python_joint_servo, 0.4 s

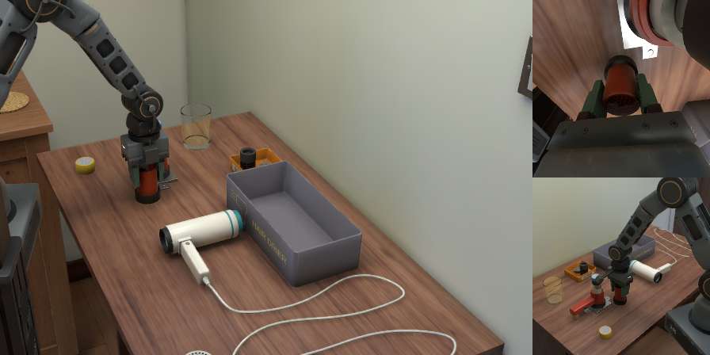R joints 60 28 121 1 31 -82, 253 -330 58, 0 1 -100, 37 -93 0, 46. Torso joints 521. Base. Camera -1198 -422 919, 85 -11 -51, -11 -99 3
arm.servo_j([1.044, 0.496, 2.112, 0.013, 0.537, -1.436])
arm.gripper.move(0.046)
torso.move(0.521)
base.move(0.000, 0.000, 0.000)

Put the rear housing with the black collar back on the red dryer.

arm.servo_j([1.043, 0.318, 2.092, 0.009, 0.734, -1.439])
arm.gripper.move(0.040)
